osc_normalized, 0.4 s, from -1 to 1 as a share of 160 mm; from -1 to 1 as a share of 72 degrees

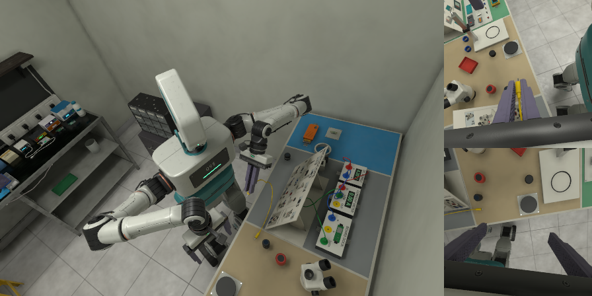R 394 -197 378, 0 0 -100, 0 -100 0, 128. L 304 63 329, 20 -57 -80, -98 -14 -14, 11. Base. Camera 746 -261 1229, -58 33 -74, 65 74 -18

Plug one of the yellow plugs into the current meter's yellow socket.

[0.000, 0.000, 0.000, 0.000, 0.000, 0.000, -1.00, -0.062, 0.083, 0.789, -0.176, -0.154, 0.145, 1.00, 0.000, 0.000, 0.000]
